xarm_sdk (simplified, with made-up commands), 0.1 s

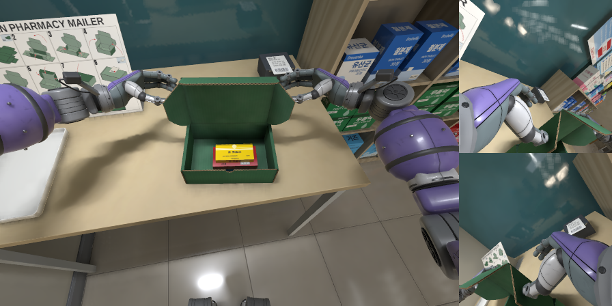R 574 -153 195, -9 97 -24, 100 9 -2, 62, tips 15 9 125, 22 86 126, 4 86 126, -13 86 122. L 569 160 194, -7 -97 -24, -100 6 3, 62, tips 15 -8 124, 21 -86 125, 4 -86 125, -12 -86 121. Base. Head 0 56. Camera 143 0 540, 56 0 -83, 0 -100 0
right.set_servo_cartesian([574.4, -153.2, 195.1, -175.1, -76.2, 90.6])
right.set_gripper_position(548)
right.move_thumb(15.0, 8.6, 124.6)
right.move_index(21.5, 85.6, 125.8)
right.move_middle(4.3, 85.6, 125.9)
right.move_ring(-13.0, 86.1, 121.6)
left.set_servo_cartesian([568.5, 159.9, 193.7, 174.0, -76.0, -87.9])
left.set_gripper_position(550)
left.move_thumb(15.0, -8.5, 124.3)
left.move_index(20.7, -85.6, 125.4)
left.move_middle(3.8, -85.6, 125.2)
left.move_ring(-12.1, -86.0, 121.4)
base.move(0.0, 0.0, 0.0)
head.move(0.2, 56.1)

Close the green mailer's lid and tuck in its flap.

right.set_servo_cartesian([561.8, -138.3, 195.0, -175.1, -75.7, 92.6])
right.set_gripper_position(552)
right.move_thumb(15.1, 8.4, 124.6)
right.move_index(21.5, 85.8, 125.8)
right.move_middle(4.3, 85.7, 125.9)
right.move_ring(-13.0, 86.3, 121.6)
left.set_servo_cartesian([557.0, 144.9, 194.7, 174.0, -76.0, -89.9])
left.set_gripper_position(553)
left.move_thumb(15.1, -8.2, 124.3)
left.move_index(20.6, -85.8, 125.4)
left.move_middle(3.9, -85.8, 125.2)
left.move_ring(-12.1, -86.2, 121.4)
base.move(0.2, 0.2, 0.0)
head.move(0.3, 56.1)
